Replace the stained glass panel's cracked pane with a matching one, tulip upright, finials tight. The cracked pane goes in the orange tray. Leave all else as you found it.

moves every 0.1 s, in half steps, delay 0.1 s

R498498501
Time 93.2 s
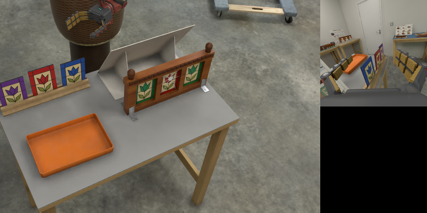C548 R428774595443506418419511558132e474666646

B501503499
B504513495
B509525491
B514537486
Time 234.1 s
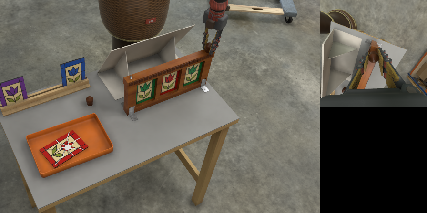C548 R569776586500600501564500423029e525640653

R494498496500628500500
R494498496502628499500
R495498498502630499500
R497498497502632499500
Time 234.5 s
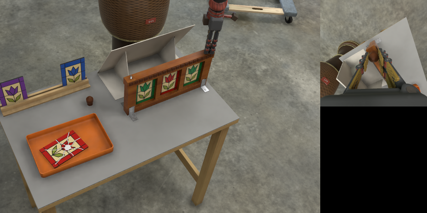C548 R569776585501600500471500404030e525639653

R497498497503622501500
R497498497502580499500
R495498498500536500500
hold
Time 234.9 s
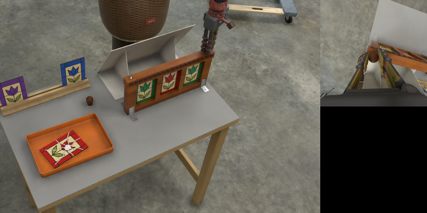C548 R569776585501600500431501427029e525639653

hold
R495496498500504500523
hold
hold
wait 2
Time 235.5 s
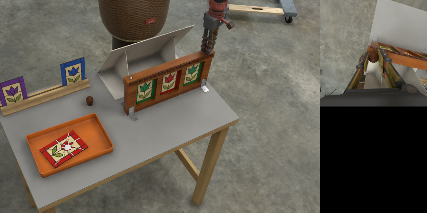C548 R569776585500600500431501428029e525639653

hold
hold
hold
hold
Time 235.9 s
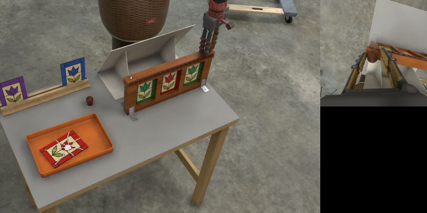C548 R569776585500600500430501429052e525639653

hold
R496498502
hold
hold
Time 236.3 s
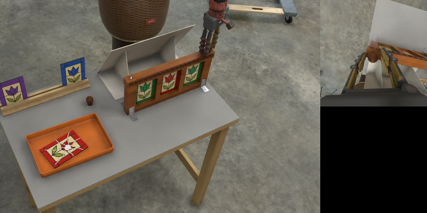C548 R569776585500600500430500429052e525639653

Re498518505
Re498518505
hold
hold
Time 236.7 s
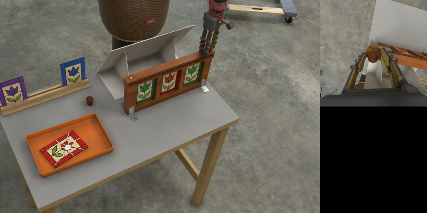C548 R569776585500600500430500429052e525640654

R497480499
R497464499
R497444499
R495434502500498500504
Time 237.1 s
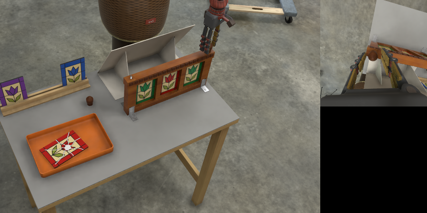C548 R569771585500600500430500429052e523638656

R484420498500490500500
R466420493500482500500
R436436480500466500500
R409458473500452500500
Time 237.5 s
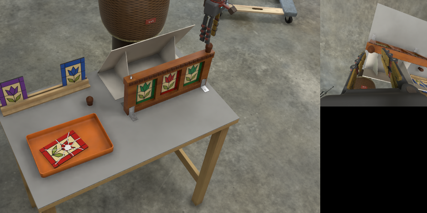C548 R562756583501600500440500420054e517631661

R395472466498442501500
R390478466498440501500
R389482468499440503500
R389484468499438503500
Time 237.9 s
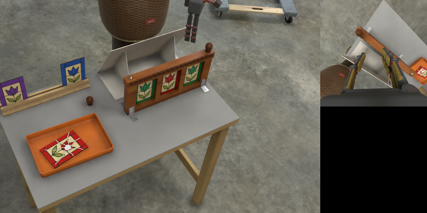C548 R538751576501600500483500401056e508628661

R390488466499438503500
R389492467499438503500
R389496467497438503500
R389496467496438502500
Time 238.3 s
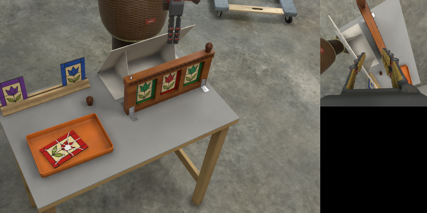C548 R518750570501600500521500402056e500628659

R389498467496438502500
R389498467499440503500
R389498468499440503500
R391498468497438503500
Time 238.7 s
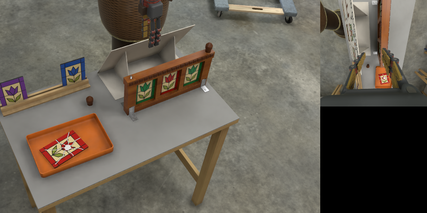C548 R493750562502600500565499424056e491630654

R391498468497438503500
R392498469497438503500
R394500469497438503500
R399504471497438503500
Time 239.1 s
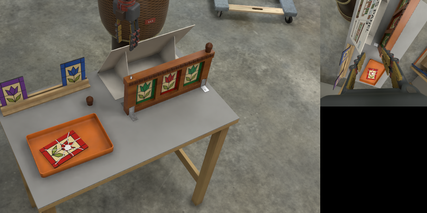C548 R473751556501600500589499454056e483633649

R407512474499438503500
R415520477499438503500
R425532479497438503500
R435540481497438503500
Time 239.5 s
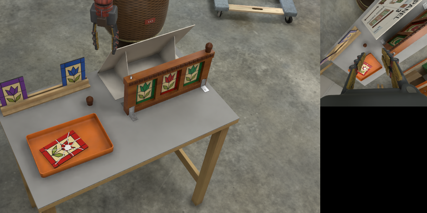C548 R453757550501600500600499502056e475638642

R445550485497438503500
R453558488497440503500
R464570492498440501500
R471578493498438501500
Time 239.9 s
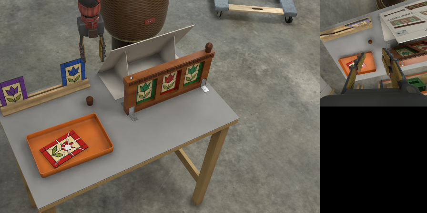C548 R444770547501600501590498544056e469646635

R479590496496438502500
R488598499497438503500
R497606503497440503500
R502608504496440502500
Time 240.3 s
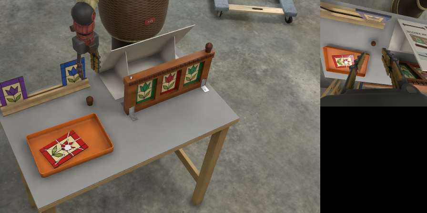C548 R441788546501600501566499575056e466657627

R502608505498440501500
R502606505498440501500
R502588504496450502500
R502564504496464502500
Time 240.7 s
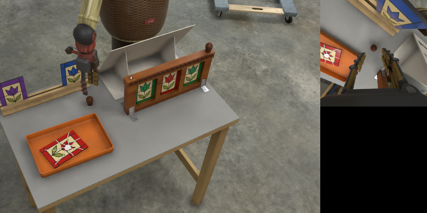C548 R441810546501600501531499595056e464670621

R502532504498480501500
hold
hold
Re505514502
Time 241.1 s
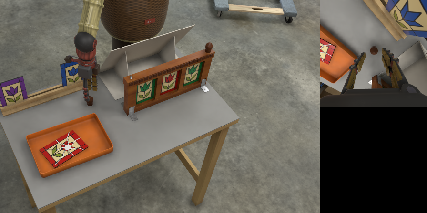C548 R441815546501600500522499597056e464673620

hold
hold
R500520504
R498542505
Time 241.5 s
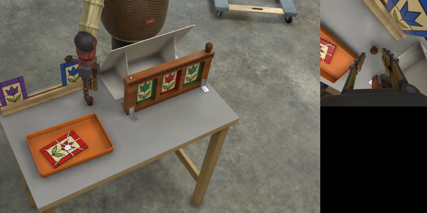C548 R441818546501600500523499597056e464674620

R497558508
R497552503498500501460
R499540507498500501460
R500522504498500501460
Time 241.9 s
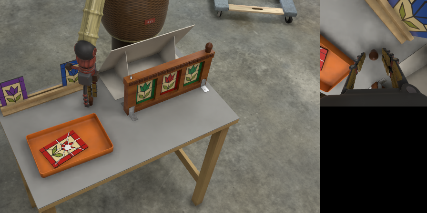C548 R441827547501600500523500597056e463682617

hold
R501498502
R501496502500500500460
R501496502500500500460
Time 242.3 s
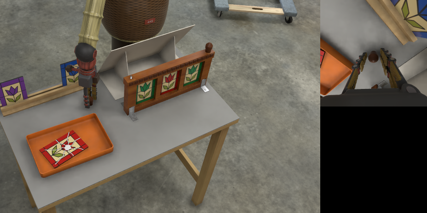C548 R441829547501600500523500597038e462683617

R501496502500500500462
hold
hold
hold
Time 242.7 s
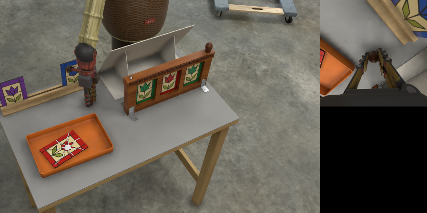C548 R441829546501600500523500597029e462683616

hold
R502494505
R503494507
hold
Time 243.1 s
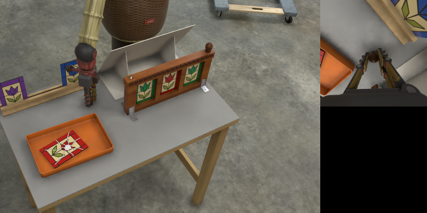C548 R441829547501600500523500597029e463683617

hold
hold
R501482502
R503462501
R504434500498494501500
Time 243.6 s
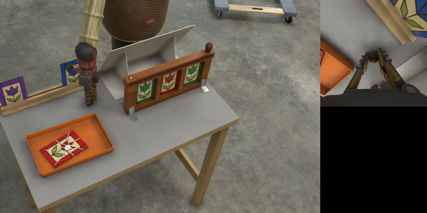C548 R441827547501600500523500597029e463680618

R512414501500486500500
R522400499500470500500
R533396496501454502500
R541396495501442502500
